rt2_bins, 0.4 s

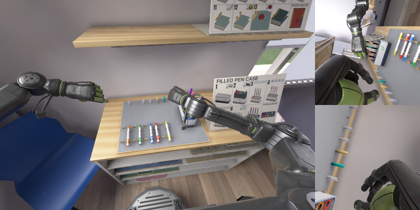R 556 -187 167, 72 -45 -54, 56 83 6, 10, tips 21 27 125, 21 61 125, 5 43 114, -9 34 64, -20 35 59. L 514 194 226, 47 -42 -78, 37 89 -26, 0, tips 21 -37 125, 21 -66 126, 5 -37 69, -9 -34 64, -20 -36 59. Base. Camera 102 -11 586, 69 -9 -72, -13 -99 0

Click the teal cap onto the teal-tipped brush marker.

0 178 166 87 122 130 56 230 128 128 128 128 128 128 128 128 128 128 128 128 128 128 128 128 129 128 128 128 128 254 128 128 128 128 128 128 128 128 128 128 128 128 128 128 128 128 128 128
